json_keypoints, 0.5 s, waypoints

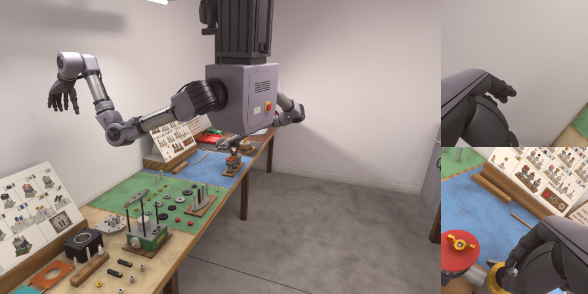R 358 -478 951, 0 0 -100, 98 19 0, 10, tips 15 33 125, 21 58 126, 5 59 126, -11 40 66, -27 37 59. L 592 424 1370, 0 0 -100, -100 0 0, 96, tips 15 12 123, 26 -105 124, 5 -106 125, -16 -106 122, -40 -102 103. Base. Camera -585 944 1618, 56 -75 -35, -80 -60 0
{"right": {"points": [357.5, -478.5, 1071.1, 343.2, -481.0, 951.0, 372.6, -475.3, 951.1], "thumb": [14.9, 33.2, 125.1], "index": [21.4, 58.0, 126.0], "middle": [5.0, 58.5, 125.6], "ring": [-11.3, 40.2, 65.7], "little": [-27.0, 37.4, 59.0]}, "left": {"points": [592.5, 424.4, 1489.9, 534.5, 424.3, 1369.9, 650.5, 424.3, 1369.9], "thumb": [15.0, 12.0, 123.1], "index": [25.9, -105.4, 124.4], "middle": [5.0, -106.2, 125.3], "ring": [-16.1, -106.3, 121.7], "little": [-39.7, -102.0, 103.2]}, "base": [0.0, 0.0, 0.000]}

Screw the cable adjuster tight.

{"right": {"points": [364.6, -478.9, 1070.7, 354.8, -478.4, 950.7, 374.8, -478.6, 950.7], "thumb": [16.8, 47.0, 120.5], "index": [20.2, 47.5, 123.3], "middle": [5.0, 50.8, 123.2], "ring": [-11.3, 40.2, 62.7], "little": [-27.0, 37.4, 57.0]}, "left": {"points": [592.5, 424.5, 1490.0, 534.5, 424.5, 1370.0, 650.5, 424.5, 1370.0]}, "base": [0.0, -0.1, 0.000]}
